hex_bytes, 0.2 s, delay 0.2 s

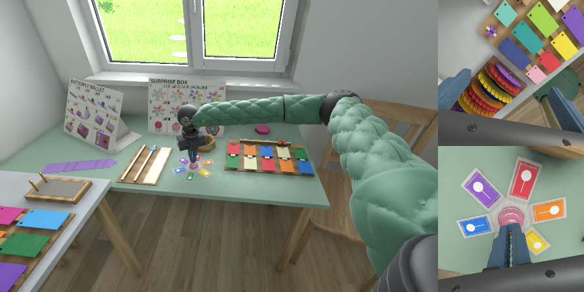R -111 572 668, 0 100 0, 92 0 38, 5. L -711 246 -7, 0 100 0, 90 0 43, 110. Head -25 37. Camera 624, 0 60 80, 100 0 0

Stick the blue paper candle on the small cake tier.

800802800800800800B4F806803801800800800000800800
